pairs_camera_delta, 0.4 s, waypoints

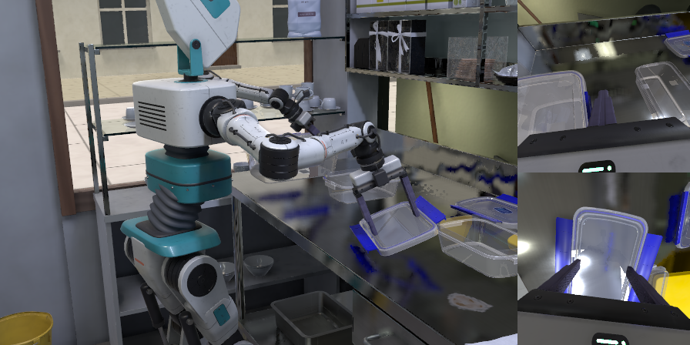R 362 129 1537, 39 88 27, 91 -41 -1, 110. L 262 -106 2171, 73 63 28, 26 12 -96, 0. Camera 592, -3 -97 -25

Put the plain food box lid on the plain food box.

R: position x=+0 y=-3 z=-1 rotation rx=+0.0 ry=+0.1 rz=-0.1 grip=+13 | L: position x=+0 y=+0 z=+0
